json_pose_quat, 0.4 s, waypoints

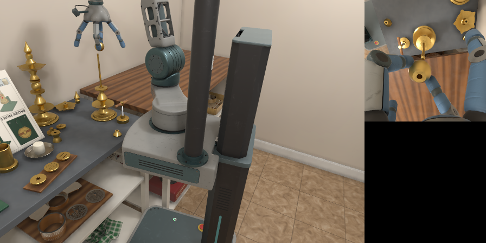R 488 -249 304, 0 0 -100, 44 -90 0, 35, tips 0 -41 157, 97 0 156, 0 13 157, -98 0 155. Base. Camera -184 729 579, 24 -84 -49, -95 -30 6
{"arm": {"position": [0.488, -0.249, 0.304], "rotation": [0.001, 0.974, 0.225, 0.001], "gripper": 0.035, "thumb": [0.000, -0.041, 0.157], "index": [0.097, 0.000, 0.156], "middle": [0.000, 0.013, 0.157], "ring": [-0.098, 0.000, 0.155]}, "base": [0.000, 0.000, 0.000]}

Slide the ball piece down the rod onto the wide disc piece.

{"arm": {"position": [0.495, -0.240, 0.296], "rotation": [0.001, 0.974, 0.226, 0.001], "gripper": 0.020, "thumb": [0.000, -0.027, 0.153], "middle": [0.000, -0.006, 0.145], "ring": [-0.097, 0.000, 0.156]}}
